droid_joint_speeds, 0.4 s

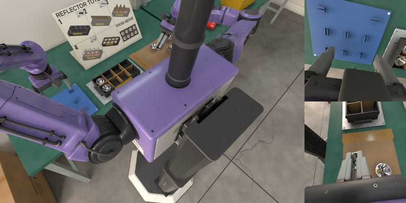R joints 68 85 103 107 -23 -88 120, 421 -287 86, -10 70 -71, 99 14 0, 12. L joints 161 27 7 119 -23 -57 43, 436 280 124, 0 0 -100, 5 -100 0, 94. Torso joints 738. Base. Camera -120 245 726, 38 -35 -86, -64 -76 3

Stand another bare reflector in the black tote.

[-0.24, -0.35, 0.30, 0.35, -0.48, 0.38, 0.50, 0.86, 0.00, 0.00, 0.00, 0.00, 0.00, 0.00, 0.00, 0.00, 0.001, 0.000, 0.000, 0.000]
